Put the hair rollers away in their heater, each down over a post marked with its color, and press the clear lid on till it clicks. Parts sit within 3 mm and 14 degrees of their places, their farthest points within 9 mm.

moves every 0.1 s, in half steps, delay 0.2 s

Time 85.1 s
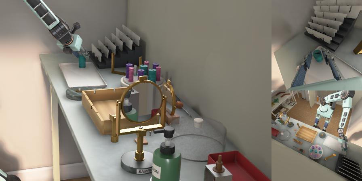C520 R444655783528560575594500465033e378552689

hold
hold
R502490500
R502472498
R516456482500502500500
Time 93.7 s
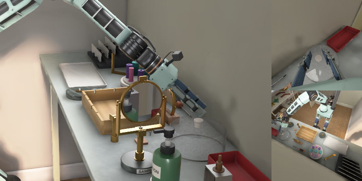C520 R555636578575564486482500402045e433552625

R500502500500502500500
R498512500
R494526503
R496534500e508512501
R498536500
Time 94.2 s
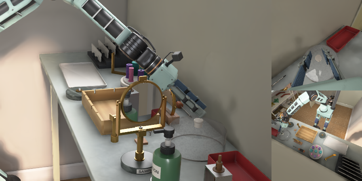C520 R554638578575564485481500402045e434552625

R498528502498500500500
R498518500
R500506500
hold
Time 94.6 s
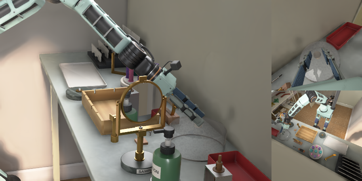C520 R554645579575564485481499402045e436555626

hold
R500500500500500500460
R500500500500500500460
R500500500500500500460
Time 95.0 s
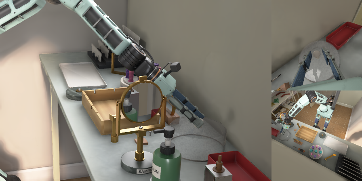C520 R554645578575564485481499402045e436555626

R500500500500500500467
hold
hold
R500498500
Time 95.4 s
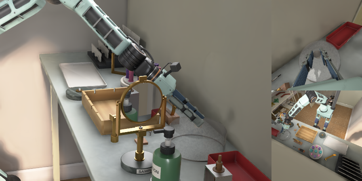C520 R554645579575564485481499402029e436555626

R500486500
R500466500
R500434502500498500500
R498408502500496500500
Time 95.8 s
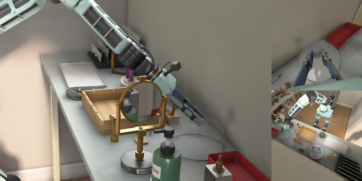C520 R554642578575564485481499402029e435554626

R497396508500494500500
R496394520500492500500
R492404539500492500500
R486416558500492498500
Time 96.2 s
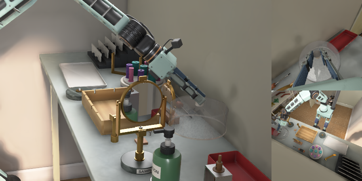C520 R553621581576564488486499401029e428546629

R479432576500492498500
R477446589500492500500
R475464597500492500500
R474474603500492500500
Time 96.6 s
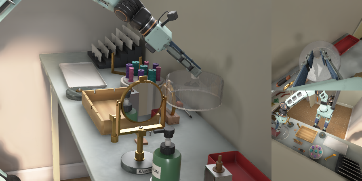C520 R549606596577564493491499400029e419538636

R472484603500492500500
R472492605500492500500
R472498603500492500500
R472502603500490500500
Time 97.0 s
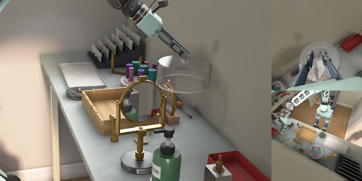C520 R543603618577564497497499400029e409533645

R472506605500490502500
R472508605500492502500
R472508605500492500500
R472508603500492500500
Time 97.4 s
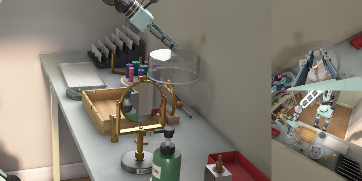C520 R536604641577564502504499400029e401532653

R472508601502492500500
R472510605502490500500
R472508603500490500500
R472508603500492500500
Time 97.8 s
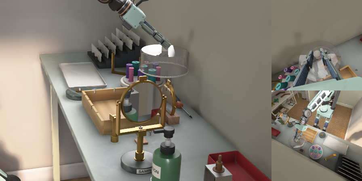C520 R529606666576564508511499401029e394533661

R472508605500492500500
R470510605500492500500
R472510601500492500500
R472510601500490500500
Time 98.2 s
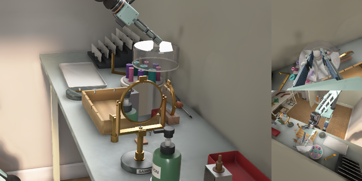C520 R523608689576564512517499401029e387537672

R475512595500490500500
R476516585500492500500
R482520566500492498500
R487524548502492498500
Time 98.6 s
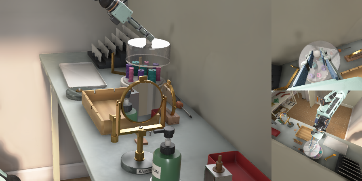C520 R518611706575564516522499402029e382543681

R493522527502494500500
R497516512500496502500
R498508502
hold
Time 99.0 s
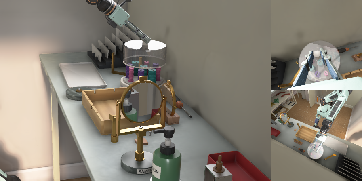C520 R516616713574564520527499404029e382544682

hold
hold
R498518500
R498538500
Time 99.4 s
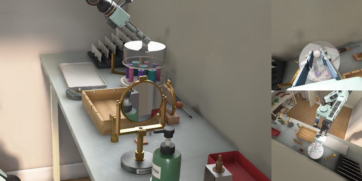C520 R516616713574564520527499404029e382544682

R500560500
R500570500502500500500
R498562500
R498544498
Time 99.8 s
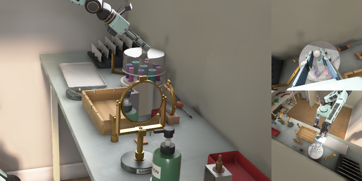C520 R516628714574564520527500404029e387545681

R498528500
R500520500
R500518498
R498522500
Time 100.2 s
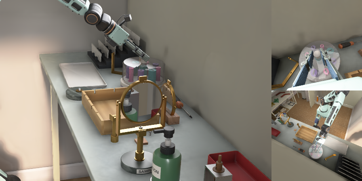C520 R516635713574564520527500404029e392545679

R500532498
R500542500
R500552498
R500560498
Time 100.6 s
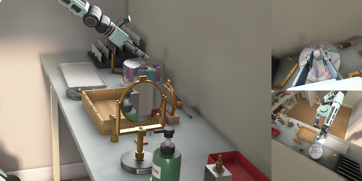C520 R516635713576561521527500404029e395544675

R498560498
hold
hold
hold
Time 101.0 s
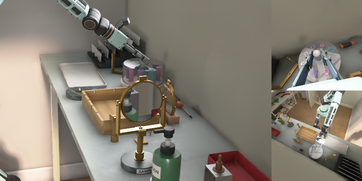C520 R516637714577561521526500404029e398543673

R500536498
R500526498
R500516498
R500506498496500504521
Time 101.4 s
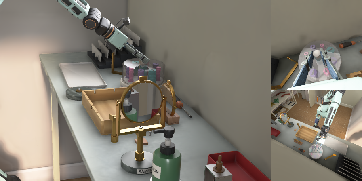C520 R516637714575562521527501404028e396544674

R500504498
hold
hold
hold
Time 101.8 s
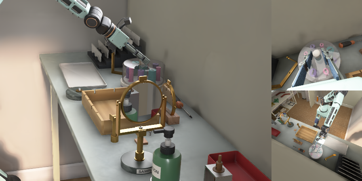C520 R516637713574564520527500404049e394545677

hold
R500498500
R498484500
R498466500
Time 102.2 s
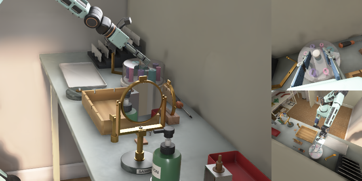C520 R516637713574564520527500404050e393545678

R492444499
R480430496
R457432490
R438446482
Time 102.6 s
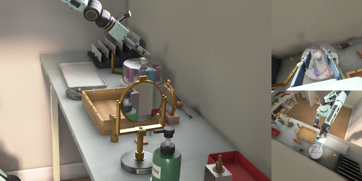C520 R513626713574564521527500404050e385544680

R428458479
R424464479
R432470483
R444478485
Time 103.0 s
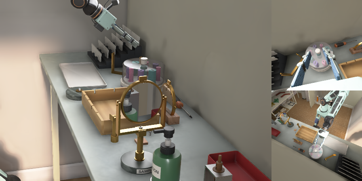C520 R498616709574564521527500404050e369535675

R461486490
R475492492
R492498497
R498500498
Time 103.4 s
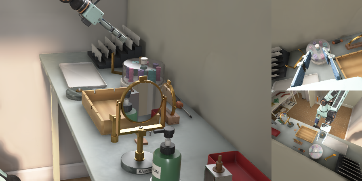C520 R489612706574564521527500404050e359532672

hold
hold
hold
hold
